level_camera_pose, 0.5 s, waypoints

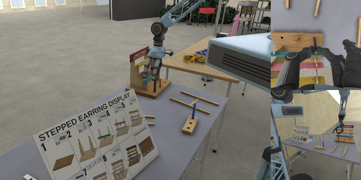R 138 501 1279, -3 100 -6, -51 -7 -86, 1, tips 0 -14 175, 30 95 176, 0 11 177, -30 94 176. Base. Camera 662, 1 44 90, 100 -1 0
R534625570497600494449493414001t500500500i500500500m500500500r500500500 B500500500

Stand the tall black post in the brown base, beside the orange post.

R534628570497600494449493414000t500520490m500469483
